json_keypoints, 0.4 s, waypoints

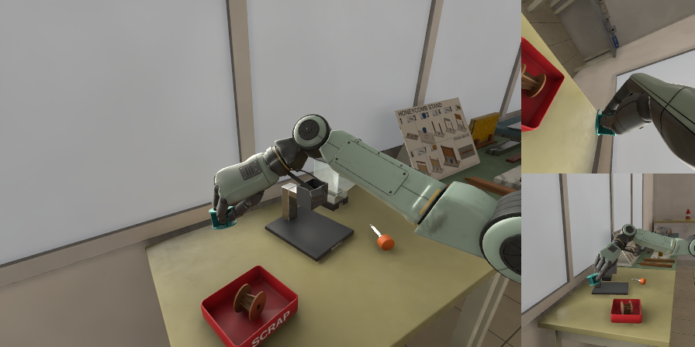R 658 352 919, 49 21 -85, -7 98 20, 0, tips 20 48 148, 22 65 150, 8 54 75, -14 51 67. Base. Camera 140 484 1260, 84 -36 -41, -41 -91 -5
{"arm": {"points": [599.3, 326.9, 1021.3, 658.3, 341.8, 917.3, 656.9, 361.3, 921.3], "thumb": [19.6, 47.6, 148.3], "index": [22.1, 64.6, 150.2], "middle": [8.2, 53.8, 75.4], "ring": [-13.8, 51.3, 67.2]}, "base": [0.0, 0.0, 0.000]}

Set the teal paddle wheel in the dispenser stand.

{"arm": {"points": [621.5, 317.6, 1064.8, 658.5, 318.3, 950.2, 665.4, 336.6, 954.2], "thumb": [21.3, 56.9, 145.3], "index": [23.0, 55.3, 147.0], "middle": [8.2, 53.8, 75.2], "ring": [-13.8, 51.3, 67.1]}, "base": [-0.1, 0.0, 0.000]}
